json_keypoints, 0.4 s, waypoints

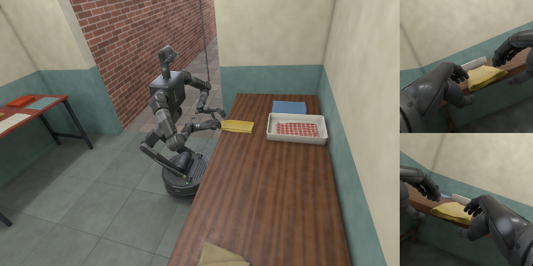R 386 -40 17, 68 42 -61, 67 0 74, 47, tips 15 16 124, 21 78 125, 4 78 125, -13 79 122, -28 81 109. L 386 71 18, 67 -36 -64, -69 1 -72, 47, tips 15 -16 124, 21 -78 125, 4 -78 125, -12 -79 121, -28 -81 110. Base. Camera 818 -1388 986, -33 75 -58, 94 31 -13
{"right": {"points": [305.0, -89.8, 90.5, 363.6, -39.8, -7.4, 408.4, -40.1, 42.1], "thumb": [15.1, 16.1, 124.2], "index": [21.1, 77.8, 125.4], "middle": [4.2, 77.9, 125.3], "ring": [-12.6, 78.6, 121.7], "little": [-27.7, 80.6, 109.2]}, "left": {"points": [305.3, 114.2, 94.9, 363.0, 71.2, -6.9, 409.4, 70.6, 41.9], "thumb": [14.9, -15.6, 124.0], "index": [21.2, -77.7, 125.3], "middle": [3.7, -78.1, 125.2], "ring": [-12.4, -78.6, 121.4], "little": [-27.9, -80.6, 109.6]}, "base": [0.0, 0.0, 0.000]}

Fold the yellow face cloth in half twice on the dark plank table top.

{"right": {"points": [277.6, -88.3, 38.2, 369.2, -39.8, -30.8, 392.1, -39.9, 31.8], "thumb": [15.3, 15.4, 124.2], "index": [21.1, 77.2, 125.4], "middle": [4.1, 78.5, 125.2], "ring": [-12.6, 78.4, 121.7], "little": [-27.6, 81.2, 109.2]}, "left": {"points": [277.9, 105.9, 39.1, 369.2, 57.9, -30.9, 392.7, 57.8, 32.2], "thumb": [14.7, -15.4, 124.0], "index": [21.2, -77.5, 125.2], "middle": [3.7, -78.9, 125.2], "ring": [-12.5, -78.4, 121.4], "little": [-27.8, -80.5, 109.6]}}
